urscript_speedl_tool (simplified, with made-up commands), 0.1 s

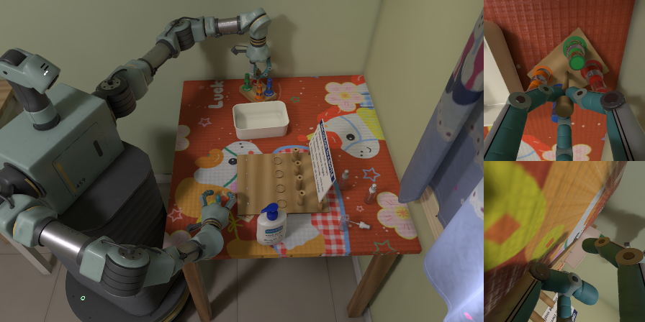R -106 1080 728, 9 40 91, 6 -92 40, 48, tips 0 29 103, 30 17 147, -30 17 147. L 35 985 1255, 0 100 0, -47 0 88, 4, tips 0 10 144, 8 -5 144, -9 -5 144. Base. Camera 1102, -2 77 64, 100 3 0

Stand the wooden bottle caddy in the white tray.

right: speedl(in_tool([0.000, 0.000, 0.000, 0.00, 0.00, 0.00]), a=5)
right: rq_move(168)
right: set_thumb([0.000, 0.000, 0.000])
right: set_index([0.000, 0.000, 0.000])
right: set_middle([0.000, 0.000, 0.000])
left: speedl(in_tool([-0.001, -0.001, -0.031, 0.00, 0.00, 0.00]), a=5)
left: rq_move(255)
left: set_thumb([0.000, 0.000, 0.000])
left: set_index([0.000, 0.000, 0.000])
left: set_middle([0.000, 0.000, 0.000])
set_base([0.000, 0.000, 0.00])
